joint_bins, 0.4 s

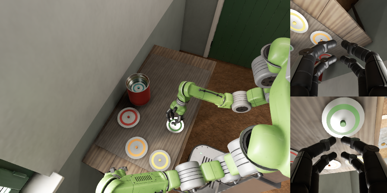R joints -19 -35 67 81 59 -122 -96, 412 -7 99, 12 35 -93, -95 32 -1, 8, tips 18 -12 147, 18 12 146, -18 12 147, -18 -12 146. L joints 38 7 81 30 141 151 -48, 520 421 245, 25 -28 -93, 75 67 0, 8, tips 18 12 146, 18 -12 147, -18 -11 146, -18 11 146. Torso joints 772. Base. Camera 281 491 1167, 29 -46 -84, -90 -44 -6

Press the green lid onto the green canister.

124 126 115 136 120 140 123 18 128 128 128 128 128 128 128 128 128 128 128 128 128 128 134 121 129 126 129 17 128 128 128 128 128 128 128 128 128 128 128 128 125 128 128 128
